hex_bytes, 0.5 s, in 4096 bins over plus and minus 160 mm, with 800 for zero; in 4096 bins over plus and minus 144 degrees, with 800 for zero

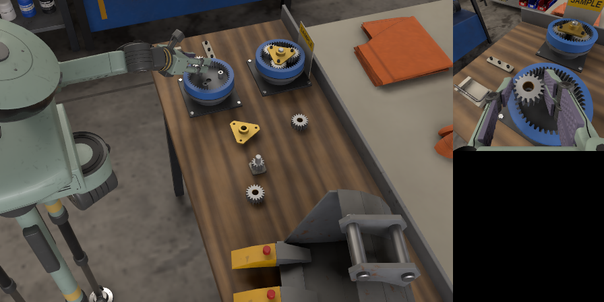R -88 1062 1171, 56 57 60, 73 0 -69, 48. Base. Camera 1181, 0 79 62, 100 0 0

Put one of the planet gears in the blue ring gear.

7BB804831801809802AD9800800800
